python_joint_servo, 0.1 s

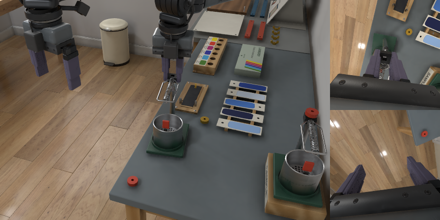R joints 23 -12 -27 76 0 -102 29, 506 19 245, 0 0 -100, 0 100 0, 94. L joints -21 9 -20 120 24 -102 21, 268 177 185, -9 -4 -100, -38 92 0, 23. Torso joints 659. Base. Camera 898 552 603, -68 -43 -59, -54 84 1
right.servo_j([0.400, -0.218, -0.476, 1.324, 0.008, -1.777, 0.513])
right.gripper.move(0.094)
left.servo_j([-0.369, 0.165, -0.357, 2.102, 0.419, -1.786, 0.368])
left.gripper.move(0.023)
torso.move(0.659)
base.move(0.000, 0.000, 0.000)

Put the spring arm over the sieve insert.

right.servo_j([0.399, -0.217, -0.476, 1.326, 0.008, -1.778, 0.513])
left.servo_j([-0.379, 0.162, -0.357, 2.094, 0.420, -1.768, 0.364])
left.gripper.move(0.000)
